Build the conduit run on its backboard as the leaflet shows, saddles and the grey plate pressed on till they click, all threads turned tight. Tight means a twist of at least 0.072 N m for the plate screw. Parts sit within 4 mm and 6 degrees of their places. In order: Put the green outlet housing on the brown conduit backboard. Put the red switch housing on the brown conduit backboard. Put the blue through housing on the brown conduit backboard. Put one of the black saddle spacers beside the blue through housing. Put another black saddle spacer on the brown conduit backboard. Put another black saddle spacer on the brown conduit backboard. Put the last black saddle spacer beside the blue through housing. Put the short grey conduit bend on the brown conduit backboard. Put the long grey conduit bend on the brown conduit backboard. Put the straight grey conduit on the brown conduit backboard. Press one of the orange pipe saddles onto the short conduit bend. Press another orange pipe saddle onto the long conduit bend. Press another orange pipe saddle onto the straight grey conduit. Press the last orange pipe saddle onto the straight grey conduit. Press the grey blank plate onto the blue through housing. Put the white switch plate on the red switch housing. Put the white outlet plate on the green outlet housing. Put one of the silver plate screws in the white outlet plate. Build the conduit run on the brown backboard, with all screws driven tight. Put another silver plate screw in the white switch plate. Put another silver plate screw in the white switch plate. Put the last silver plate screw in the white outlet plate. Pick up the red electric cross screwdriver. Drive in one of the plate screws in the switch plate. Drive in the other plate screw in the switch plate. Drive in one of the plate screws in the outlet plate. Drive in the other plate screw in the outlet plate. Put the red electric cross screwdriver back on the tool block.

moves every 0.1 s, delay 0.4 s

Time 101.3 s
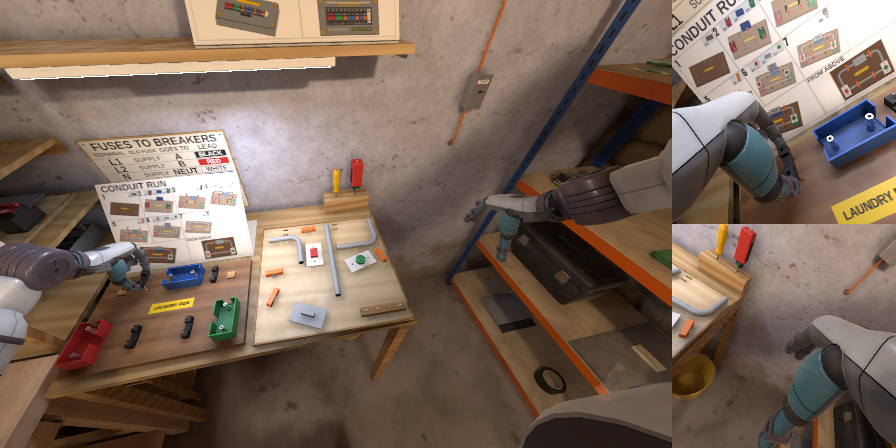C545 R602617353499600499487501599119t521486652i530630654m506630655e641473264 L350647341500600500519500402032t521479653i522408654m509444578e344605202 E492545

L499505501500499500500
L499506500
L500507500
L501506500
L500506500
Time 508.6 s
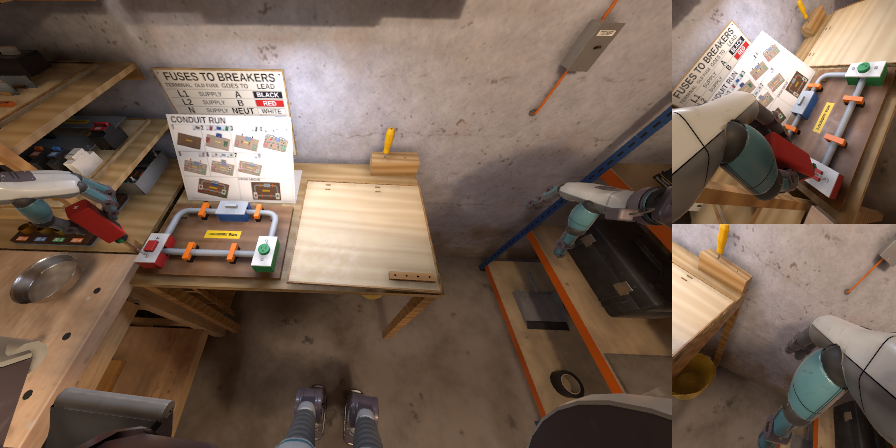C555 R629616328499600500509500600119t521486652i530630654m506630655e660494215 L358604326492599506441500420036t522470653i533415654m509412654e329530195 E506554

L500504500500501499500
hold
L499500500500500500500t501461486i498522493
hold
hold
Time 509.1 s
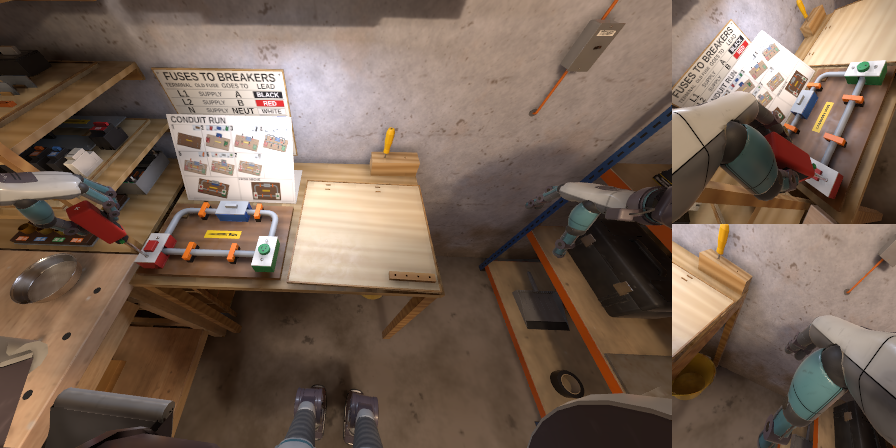C555 R629616328499600500509500600119t521486652i530630654m506630655e660494215 L358605326492600506441500419036t523470653i533415654m509412654e329530195 E506554

L501500500t496461486i498524492m500514495
hold
Lt494461486
hold
hold
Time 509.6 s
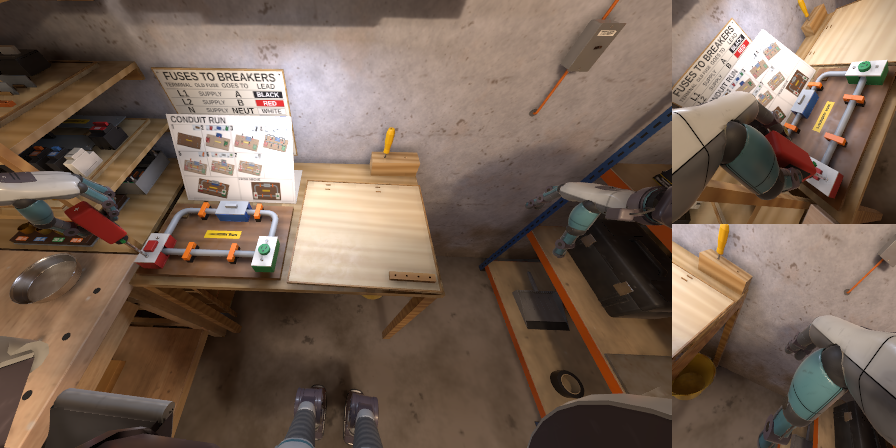C555 R629616328499600500509500600119t521486652i530630654m506630655e660494214 L358605326492600506441500419035t528470653i533414654m508414654e329530194 E506554

hold
hold
L500500501500500500500
L500500501500495500500t496462487i498523493
L500499500500490500500
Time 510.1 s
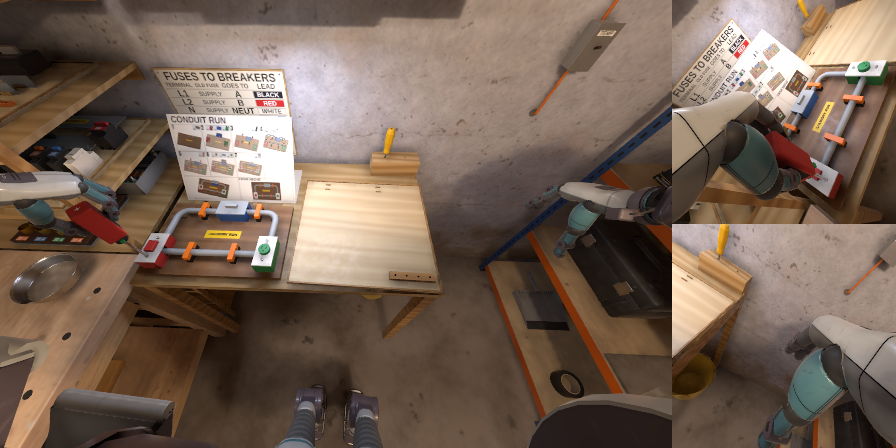C555 R629616328499600500509500600119t521486652i530630654m506630655e660494214 L358605326492600506441500419035t525470653i533415654m509413654e329530195 E506554

L500499500500487500500
L501499500500486500500
L501499500500486500500t502461486i498520493m499517494
L500498500500486500500
L500498499500486500500
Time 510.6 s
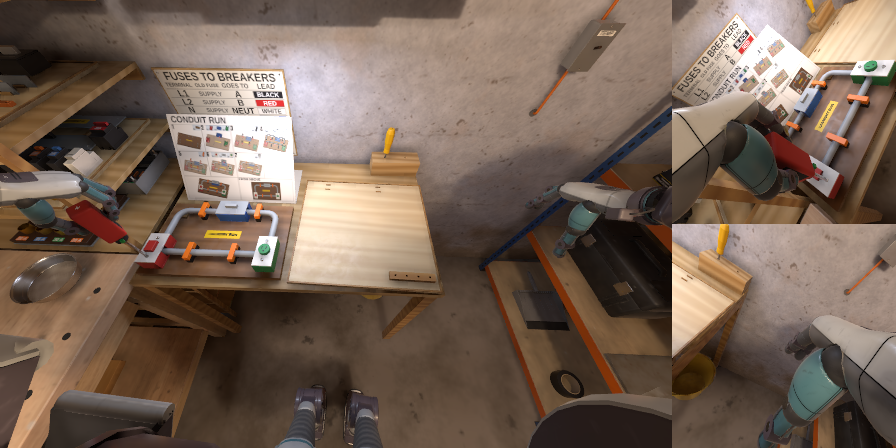C555 R629616328499600500509500600119t521486652i530630654m506630655e660494214 L358605326491600505447500415036t522470653i534415654m509412654e330528194 E506554

L500498500500487500500e501499498
L501497500500492500500
L500496500t505460486m499518494
L500494499
L501492499
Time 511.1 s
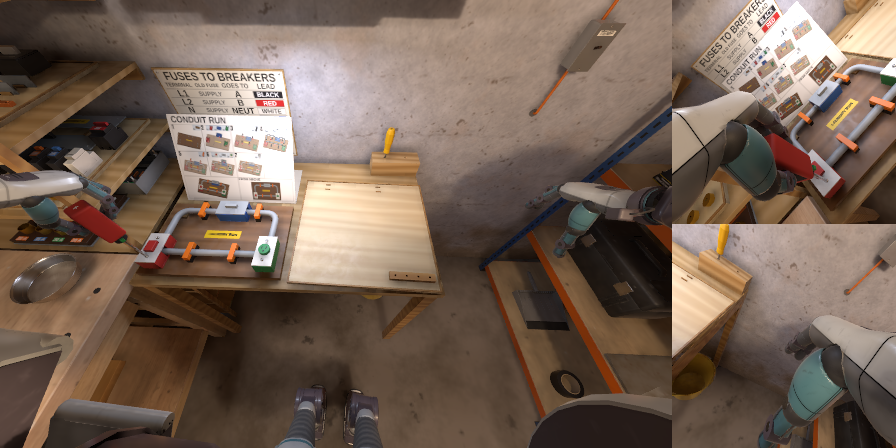C555 R629616328499600500509500600119t521486652i530630654m506630655e660494214 L358604326491600503470500405036t518470653i534417654m509411654e331524193 E506554

L507488500500502501500
L514486500500504501500
L524489499500510500500
L530493498500515500500t506460486
L533497498500519500500e497507510
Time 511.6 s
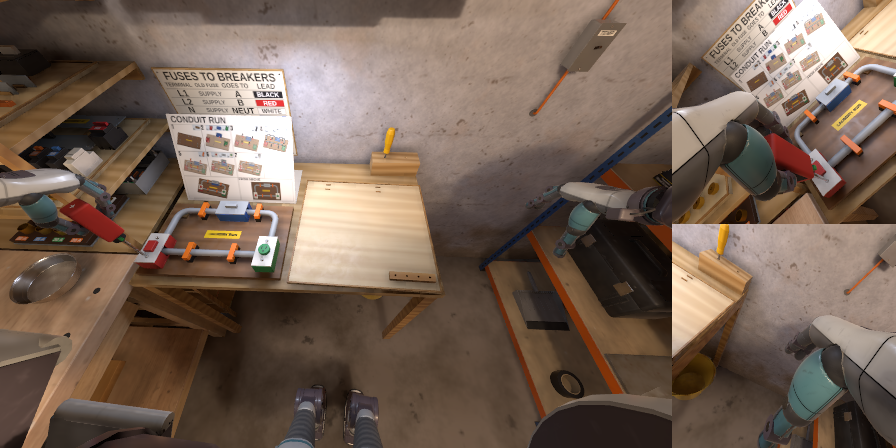C555 R629616328499600500509500600119t521486652i530630654m506630655e660493214 L358602326491600502477500403036t519470653i534417654m510411654e331524192 E506554

L532499499500520500500e495509511
L531499499500521499500e495509513
L531500498499521499500e495507516
L532501498499521500500e495508518
L533500499500520500500e495509520
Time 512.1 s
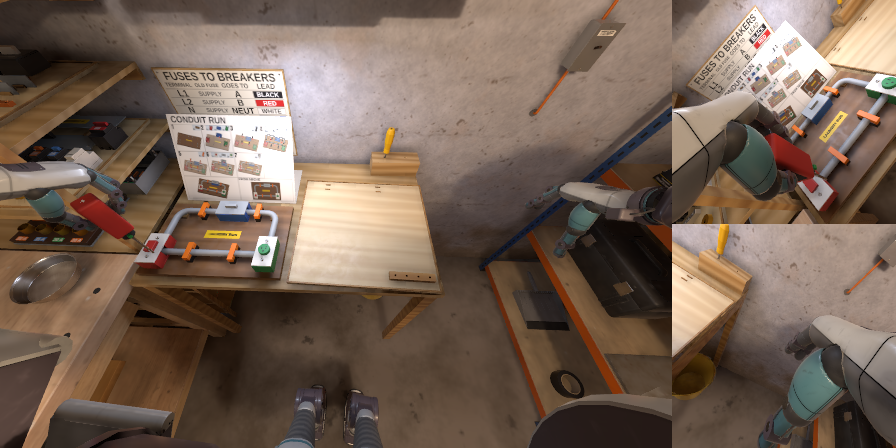C555 R629616328499600500509500600119t521486652i530630654m506630655e660494214 L369598326490599504458500409036t520471653i534417654m510411654e330525194 E506554

L532499499500520499500
L532499498500521499500
L531500498499521500500t506460486i497520493
L532500499499520500500
L532500499499520500500
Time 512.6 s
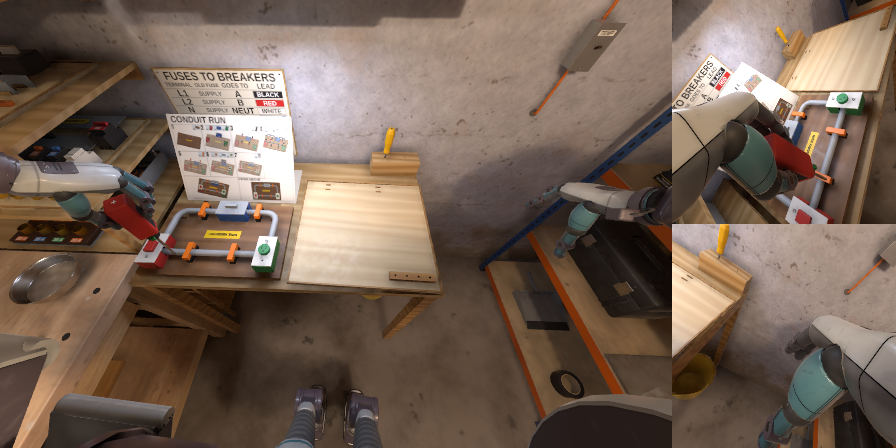C555 R629616328499600500509500600119t521486652i530630654m506630655e660493214 L385598325492599507429499430036t520471653i534416654m510411654e328529201 E506554

L532500499500520499500
L531500499500521499500
L531500499500521500500
L532499499500520500500
L532499498499520500500
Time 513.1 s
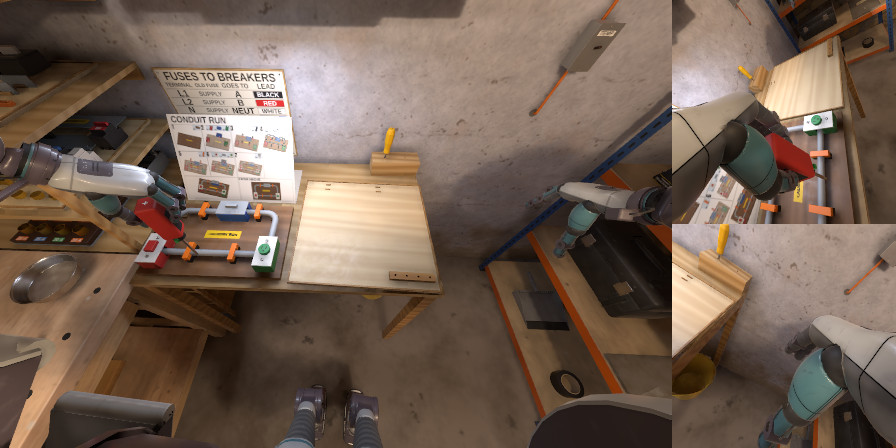C555 R629616328500600500509500600119t521486652i530630654m506630655e660494214 L402599324495599509409499459036t521471653i534416654m509412654e325532215 E506554

L531500498499520500500
L531500499499521500500
L532500499500521500500
L532500499500520500500
L533501499500519500500
